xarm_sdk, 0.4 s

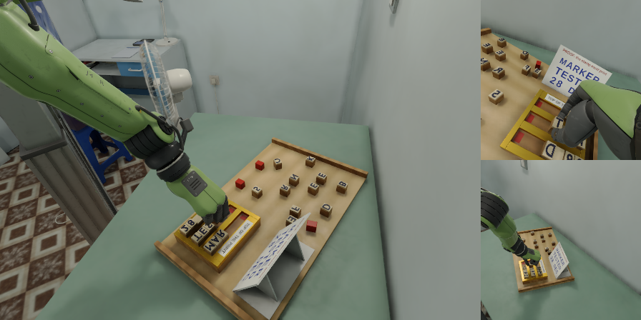R 170 -549 894, 9 15 -98, 31 -94 -11, 8, tips 15 31 124, 15 62 125, 7 45 62, -10 43 56. Base. Camera 46 -919 1361, 37 67 -64, 84 -54 -8
arm.set_servo_cartesian([169.6, -549.4, 894.3, -173.4, -7.6, 17.4])
arm.set_gripper_position(70)
arm.move_thumb(15.0, 30.7, 123.8)
arm.move_index(15.3, 62.2, 125.2)
arm.move_middle(6.9, 45.1, 62.3)
arm.move_ring(-9.9, 42.5, 55.7)
base.move(0.0, 0.0, 0.0)

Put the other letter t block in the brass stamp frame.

arm.set_servo_cartesian([169.2, -550.8, 885.2, -173.7, -7.9, 17.4])
arm.set_gripper_position(0)
arm.move_thumb(16.5, 46.1, 119.0)
arm.move_index(18.0, 46.9, 119.9)
arm.move_middle(6.8, 45.2, 62.2)
arm.move_ring(-9.9, 42.6, 55.6)
